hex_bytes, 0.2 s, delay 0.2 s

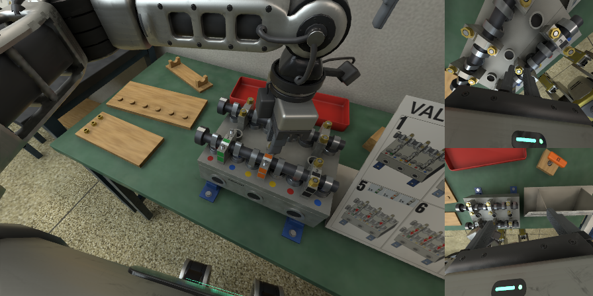R 279 114 296, 0 100 0, 97 0 -25, 110. L 99 299 237, 0 100 0, 2 0 -100, 20. Base. Head 14 53. Camera 472, 0 80 60, 100 0 0

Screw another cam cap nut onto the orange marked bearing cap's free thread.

80080080080080080000070378E6C48018044D1D28800800800800800
